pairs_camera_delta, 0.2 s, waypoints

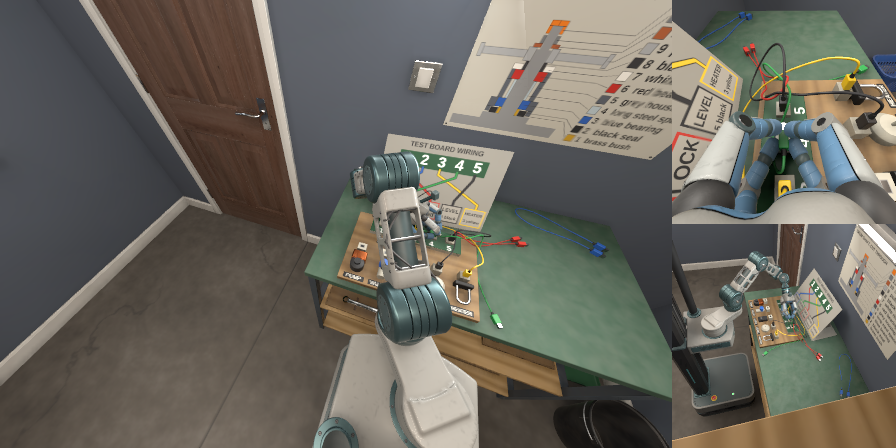R 344 23 785, 75 59 30, -64 76 13, 17, tips 0 -17 156, 13 0 154, 0 20 157, -21 0 157. Base. Head 20 52. Camera 706, 0 -61 -79

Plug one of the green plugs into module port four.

position x=+0 y=-6 z=-8 grip=-15 thumb thumb_x=+0 thumb_y=-1 thumb_z=+0 index index_x=+1 index_y=+0 index_z=+0 middle middle_x=+0 middle_y=-6 middle_z=-3 ring ring_x=+7 ring_y=+0 ring_z=-3 | base forward=+0 left=+0 turn_left=+0.0
